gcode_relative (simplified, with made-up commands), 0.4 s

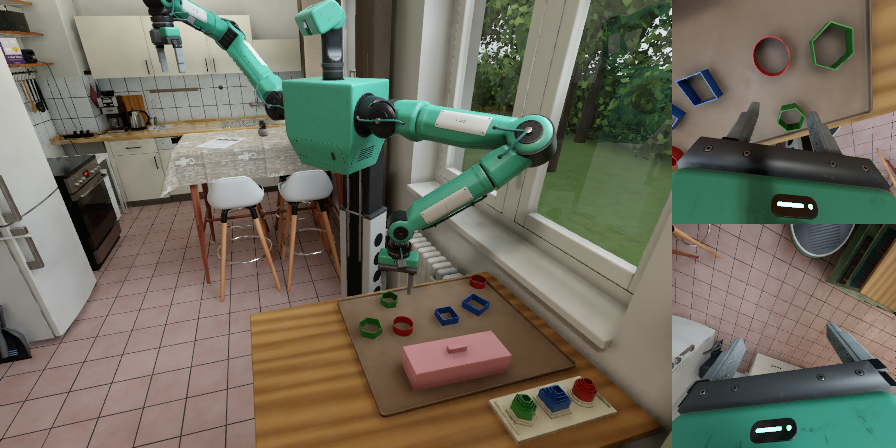R 397 -420 709, 0 0 -100, 0 100 0, 110. L 254 416 110, 0 0 -100, 43 -90 0, 64. Base. Camera 996 850 757, -66 -60 -45, -66 75 -2

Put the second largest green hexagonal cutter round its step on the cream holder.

T1 G91 G1 X0.0 Y-0.4 Z-0.1
T2 G91 G1 X-34.5 Y-41.5 Z-46.8 A0.3 B-0.1 C-5.6 S64.5
